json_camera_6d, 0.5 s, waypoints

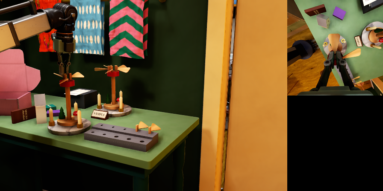R -321 -98 1202, -12 92 37, 75 -16 64, 5. Base. Camera 426, 0 -97 -24
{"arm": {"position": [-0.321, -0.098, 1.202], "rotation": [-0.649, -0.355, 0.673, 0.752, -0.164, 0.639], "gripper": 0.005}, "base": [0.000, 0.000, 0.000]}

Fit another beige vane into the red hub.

{"arm": {"position": [-0.320, -0.097, 1.202], "rotation": [-0.649, -0.357, 0.672, 0.752, -0.166, 0.638], "gripper": 0.020}, "base": [0.000, 0.000, 0.000]}
